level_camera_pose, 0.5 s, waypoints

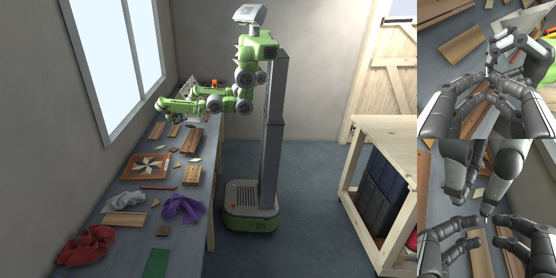R -265 760 1560, -61 62 -49, -79 -55 28, 17, tips 19 -17 131, 18 16 131, -18 16 131, -18 -16 130. L -245 739 1519, 20 72 67, 62 -62 48, 4, tips 19 10 146, 18 -10 146, -18 -7 146, -18 5 146. Base. Camera 1729, -2 51 86, 100 5 0
R434690640439562451421445528017t500500500i500500500m500500500r500500500 L439685630520572567562438548004t500500500i500500500m500500500r500500500 B500500500

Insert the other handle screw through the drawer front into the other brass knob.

R432691645439562450421444527020t500499500i500502500m500503500r500498500 L439683627520572567562438548000t500496499i500505498m500505498r500494498
